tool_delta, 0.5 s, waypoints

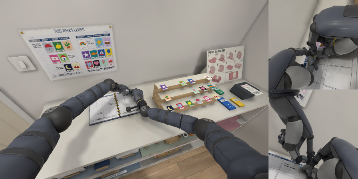R -23 573 585, -37 64 67, -4 -74 67, 0, tips 15 43 124, 17 54 124, 7 45 63, -10 42 56, -22 41 51. L -78 588 570, 2 100 4, -54 4 -84, 0, tips 33 -78 95, 29 -111 121, 6 -41 64, -10 -37 59, -22 -38 54. Base. Head -9 42. Camera 605, 0 67 74, 100 0 0

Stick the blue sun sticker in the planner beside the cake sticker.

R500500500t501509497i501491497m500500500r500499500l501499501 L494514520500500500500t500500500i499503501m500500500r500500500l500500501 B500500500
